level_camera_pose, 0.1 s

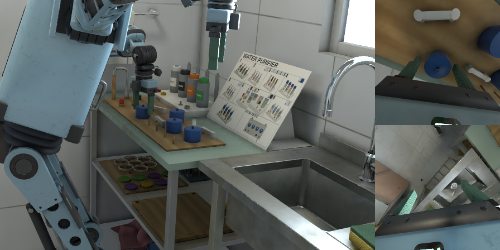R 81 190 1193, -1 100 0, 19 0 98, 110. L -141 501 1876, 1 100 0, 66 0 -75, 80. Base. Camera 543, 2 28 96, 100 -6 0
R520547548499600500519500598110 L465625719501600500566500425080 B500500500

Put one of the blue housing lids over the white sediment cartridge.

R520548548 L465626719501600500566500425080
